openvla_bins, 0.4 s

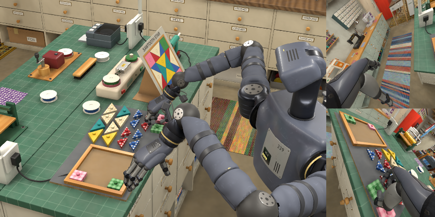R -26 69 1996, -1 83 55, -96 15 -25, 12, tips 17 27 106, 17 66 108, 7 44 74, -10 40 66, -21 39 59. L -44 195 1314, -1 83 56, 94 -19 30, 96, tips 15 12 123, 21 -106 124, 4 -106 125, -13 -107 122, -28 -104 102. Camera 2064, 1 -83 -56

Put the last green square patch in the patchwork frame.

128 138 135 128 128 128 14 128 132 128 128 125 128 128 128 128 128 128 128 128 128 128 128 128 128 128 128 128 255 128 128 128 128 128 128 128 128 128 128 128 128 128 128 128
